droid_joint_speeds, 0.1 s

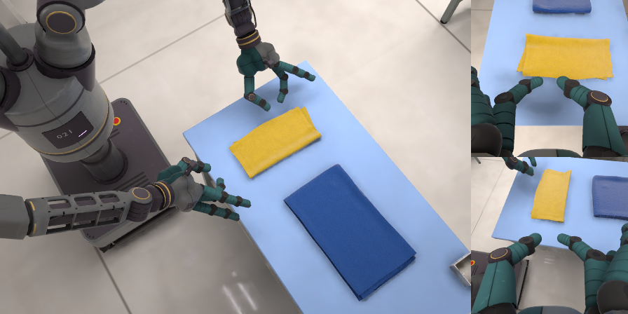R joints 4 73 31 98 -11 16 9, 570 336 928, -12 71 -69, 99 16 -1, 38, tips 0 -35 232, 37 163 208, 0 32 234, -37 159 211. L joints 67 40 -8 115 -81 -39 101, 421 697 868, 65 -1 -76, 0 -100 2, 33, tips 0 33 231, 37 -163 207, 0 -28 233, -37 -163 207. Torso joints 213. Camera 1093 176 2396, -34 17 -93, 54 84 -5

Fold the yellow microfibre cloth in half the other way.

[-0.50, 0.14, -0.31, 0.08, 0.19, -0.55, 0.36, 0.88, 0.000, 0.117, -0.026, 0.000, -0.057, 0.060, 0.000, -0.159, -0.049, 0.000, -0.022, 0.027, -0.05, 0.06, -0.03, -0.23, -0.18, 0.13, 0.31, 0.93, 0.000, -0.111, -0.046, 0.000, 0.068, 0.062, 0.000, 0.156, -0.053, 0.000, 0.056, 0.047, 0.000]
